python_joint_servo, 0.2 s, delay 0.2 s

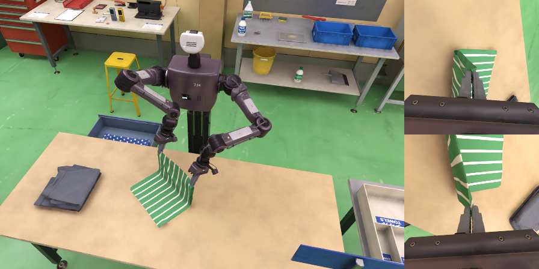R joints 120 14 -128 130 -69 -8 -32, 385 -141 990, 32 -26 -91, 71 -58 41, 3. L joints 65 41 -68 98 -67 -23 5, 568 92 989, 38 -31 -87, 68 -55 49, 2. Torso joints 796. Base. Camera 1377 275 2217, -69 -12 -72, -18 98 1
right.servo_j([2.103, 0.246, -2.236, 2.272, -1.213, -0.138, -0.567])
right.gripper.move(0.003)
left.servo_j([1.139, 0.723, -1.187, 1.716, -1.166, -0.400, 0.081])
left.gripper.move(0.002)
torso.move(0.796)
base.move(0.000, 0.000, 0.000)

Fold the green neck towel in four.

right.servo_j([1.979, 0.111, -2.244, 2.248, -1.190, -0.203, -0.435])
right.gripper.move(0.004)
left.servo_j([1.038, 0.830, -1.212, 1.802, -1.083, -0.419, 0.034])
left.gripper.move(0.000)
torso.move(0.795)
